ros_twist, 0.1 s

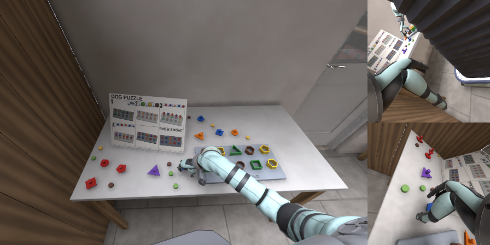R 417 -125 814, 0 0 -100, 68 73 0, 30, tips 13 10 105, 13 69 105, 5 37 62. L 67 330 814, 0 0 -100, -62 79 0, 81, tips 13 10 103, 18 -89 104, 3 -90 105. Base. Head -15 43. Camera 86 -21 1487, 69 -19 -70, -25 -97 1

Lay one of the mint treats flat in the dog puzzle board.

right_twist: {linear: {x: 0.084, y: 0.191, z: 0.020}, angular: {x: 0.00, y: 0.04, z: 0.26}}
right_gripper: {position: 0.030}
right_thumb: {thumb_x: 0.000, thumb_y: 0.000, thumb_z: 0.000}
right_index: {index_x: 0.000, index_y: 0.000, index_z: 0.000}
right_middle: {middle_x: 0.000, middle_y: 0.000, middle_z: 0.000}
left_twist: {linear: {x: 0.000, y: 0.000, z: 0.000}, angular: {x: 0.00, y: 0.00, z: 0.00}}
left_gripper: {position: 0.081}
left_thumb: {thumb_x: 0.000, thumb_y: 0.000, thumb_z: 0.000}
left_index: {index_x: 0.000, index_y: 0.000, index_z: 0.000}
left_middle: {middle_x: 0.000, middle_y: 0.000, middle_z: 0.000}
cmd_vel: {linear: {x: 0.000, y: 0.000}, angular: {z: 0.00}}
head: {pan: 0.00, tilt: 0.00}
